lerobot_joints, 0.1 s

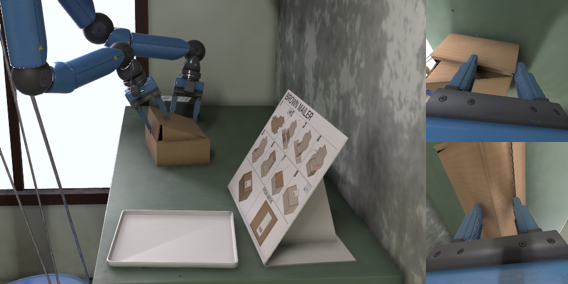R joints -42 -3 102 -18 -78 -48, 435 10 112, 46 0 -89, -89 0 -46, 52. L joints 1 28 54 20 -96 -98, 542 144 78, -23 -35 -91, 97 -16 -18, 65. Torso joints 777. Base. Camera 160 -1714 593, 24 92 -30, 97 -25 2
{"right_j1.pos": -41.7, "right_j2.pos": -2.9, "right_j3.pos": 101.7, "right_j4.pos": -18.2, "right_j5.pos": -78.1, "right_j6.pos": -48.0, "right_grip.pos": 56, "left_j1.pos": 0.7, "left_j2.pos": 28.2, "left_j3.pos": 54.3, "left_j4.pos": 20.3, "left_j5.pos": -96.3, "left_j6.pos": -98.1, "left_grip.pos": 69, "t1.pos": 777.4, "forward.pos": 0.0, "left.pos": 0.0, "turn_left.pos": 0.0}

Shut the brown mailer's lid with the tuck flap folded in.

{"right_j1.pos": -38.0, "right_j2.pos": 1.8, "right_j3.pos": 99.2, "right_j4.pos": -9.4, "right_j5.pos": -88.8, "right_j6.pos": -53.1, "right_grip.pos": 73, "left_j1.pos": 0.6, "left_j2.pos": 27.7, "left_j3.pos": 54.3, "left_j4.pos": 20.1, "left_j5.pos": -95.4, "left_j6.pos": -98.4, "left_grip.pos": 69, "t1.pos": 776.9, "forward.pos": -0.1, "left.pos": 0.0, "turn_left.pos": 0.0}
